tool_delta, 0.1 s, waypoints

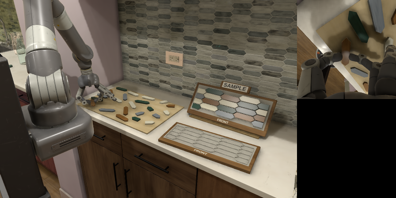R -331 592 1225, 5 100 2, 94 -5 33, 16, tips 0 -23 158, 30 118 163, 0 17 160, -30 118 163. Base. Camera 620, -1 43 90, 100 3 0

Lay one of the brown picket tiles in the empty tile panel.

R461533484500499520485t500503498i500493504m500496498r500499501 B500500500
